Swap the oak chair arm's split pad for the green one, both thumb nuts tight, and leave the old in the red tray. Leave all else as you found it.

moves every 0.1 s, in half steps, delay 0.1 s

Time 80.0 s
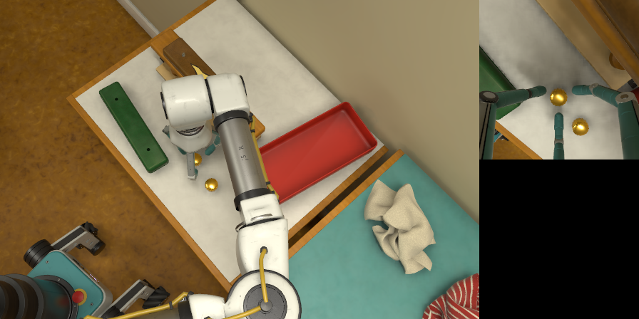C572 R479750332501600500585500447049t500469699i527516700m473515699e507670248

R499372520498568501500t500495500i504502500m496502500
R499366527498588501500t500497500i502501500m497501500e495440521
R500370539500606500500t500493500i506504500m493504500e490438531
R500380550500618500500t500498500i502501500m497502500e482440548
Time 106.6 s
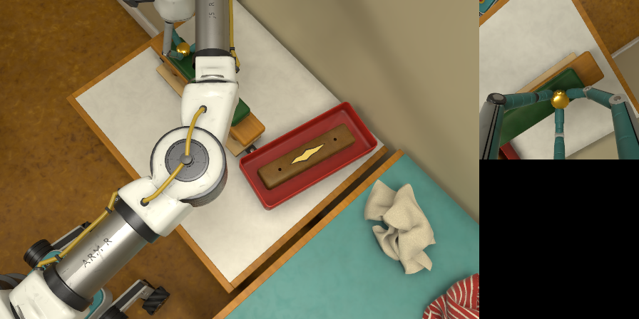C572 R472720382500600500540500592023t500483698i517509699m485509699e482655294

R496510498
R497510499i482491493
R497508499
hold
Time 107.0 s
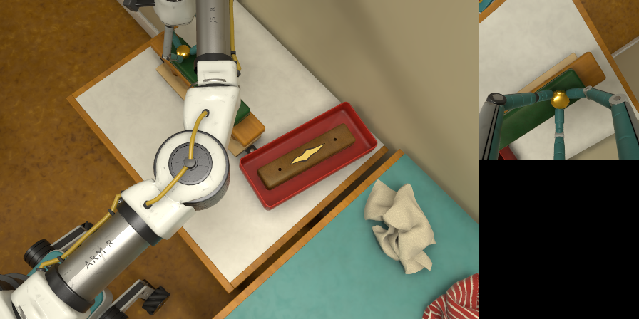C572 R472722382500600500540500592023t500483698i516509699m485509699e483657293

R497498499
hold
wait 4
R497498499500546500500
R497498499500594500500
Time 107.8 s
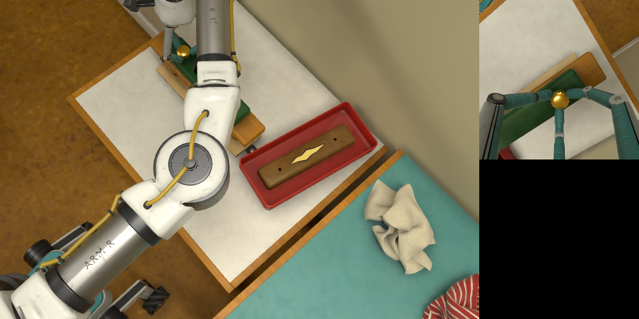C572 R472722382500600500540500592023t500483698i516509699m485509699e483657293

R497498499500632500500
R497498499500644500500
R498498501500648500500
R498498501500650500500
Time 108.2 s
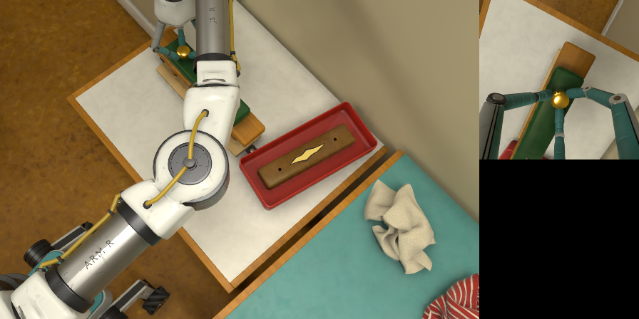C572 R472722382500600500586500552023t500483698i517509699m485509699e483657293

R498498501501650502500
R498498501501650502500i481493494
R500498500500650500500
R500498500500650500500
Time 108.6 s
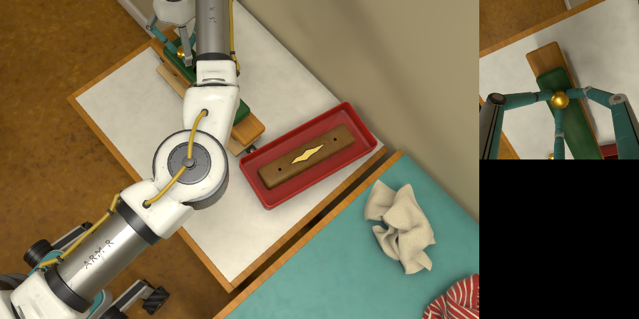C572 R471722382500600500595501470023t500483699i516509699m485509699e483657293

R500498500500650500500
R499498498500650500500
R499498498500650500500
R499498498500650500500
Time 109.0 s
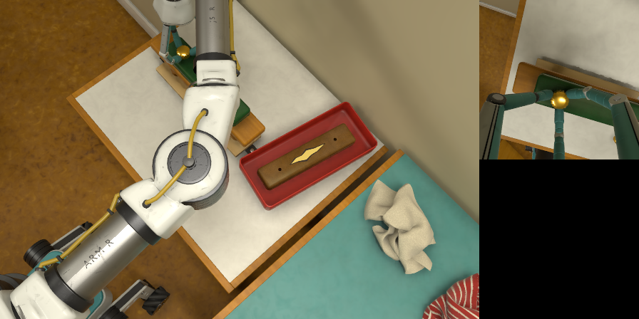C572 R471722382500600501540501408023t500483698i516509699m485509699e483657293

R499498498500650500500
R499498498500650500500
R499498498498650501500
R499498498498650501500
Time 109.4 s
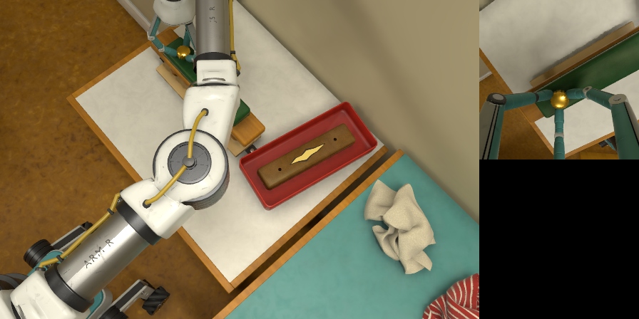C572 R472722383500600501457501410023t500483698i516510699m484509699e483656293

R498498497498650501500
R496498498500650500500i482491494
R496498498500650500500
R496498498500650500500
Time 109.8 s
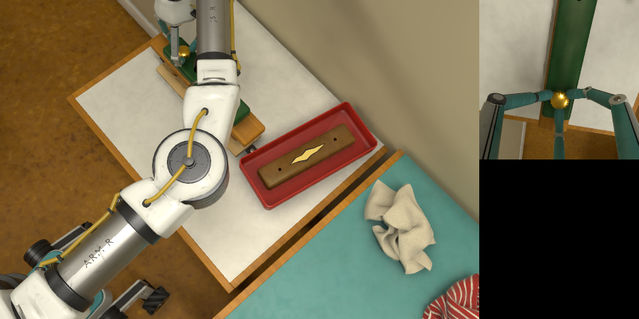C572 R472722383500600500404500473023t500483698i516510699m484509699e483656293

R496498498500650500500
R497500499500650500500t500508498i487493496m513495496
R496500501500650500500t500503500i495498499m504498499
R496500501501642502500t500499500i500501500m499500500
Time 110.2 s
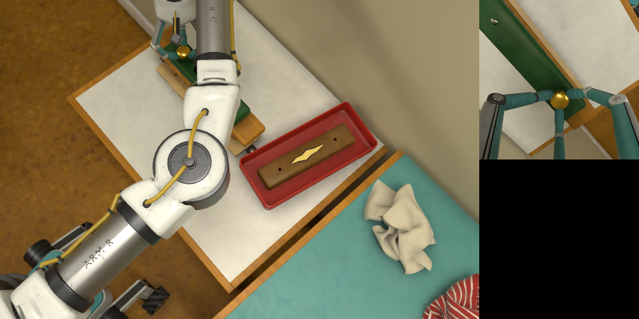C572 R472722382500600501417500555023t500483698i516509699m485509699e483656293

R496500501501602502500t500499500i500501500m498500500
Rt500499500i501501500m498501500
R497498499500522500500t500499500i502501500m498501500
Rt500495500i505503500m495503500
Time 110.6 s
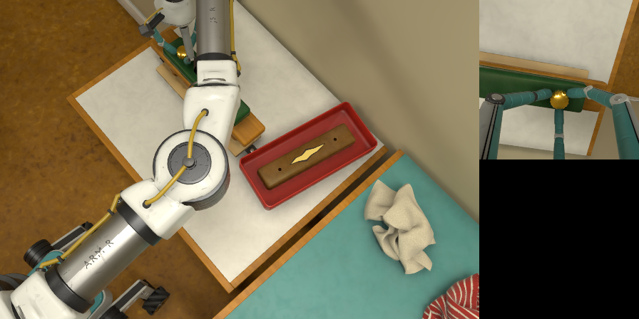C572 R472722382500600501466499594028t500480699i518510699m483510699e483656293

Rt500492500i505503500m494503500
Rt500494500
hold
R497498499500472500500m499501500
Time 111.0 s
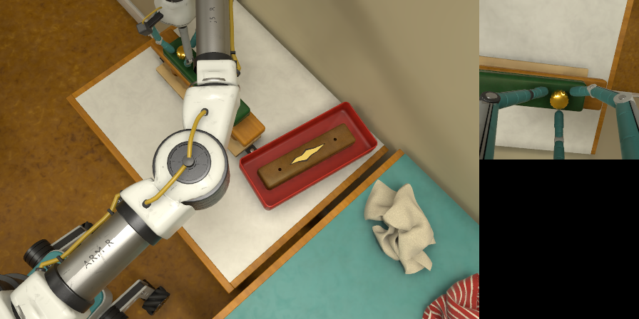C572 R472722382500600501469499595041t500472699i523513699m477513699e483656293

R497498499500426500500
R497498499500382500500
R497496499499358498500
R497496499499350498500
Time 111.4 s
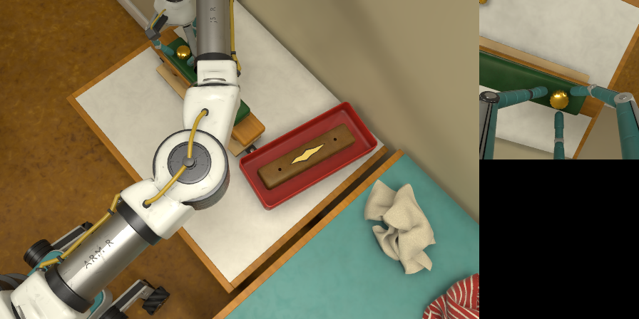C572 R472722383500600501440499580043t500472699i524514699m476514699e483656293

R496496501501348497500
R497498499502346499500
R496498498500346500500
R496498498500346500500
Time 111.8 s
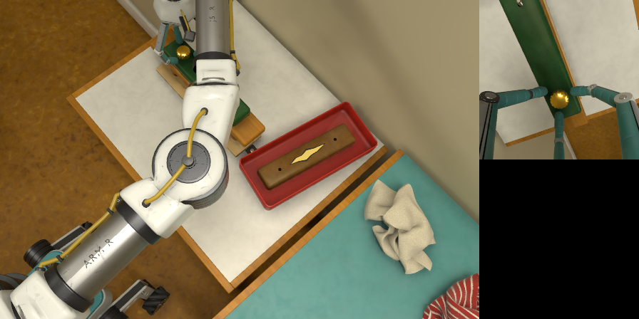C572 R472722383500600501400500507043t500472699i524514699m476514699e482656294

R497498499499346498500
R497498499502346499500
R497496499502346499500
R497496499502346499500
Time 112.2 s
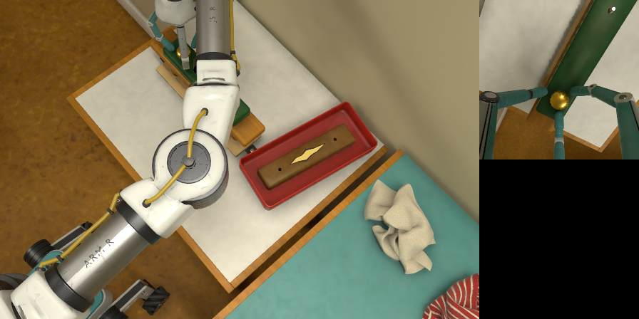C572 R472722383500600500431500427043t500472699i524514699m476514699e482657294

R497496499501344497500
R497498499501344497500
R496498498499346498500
R496498498500346500500
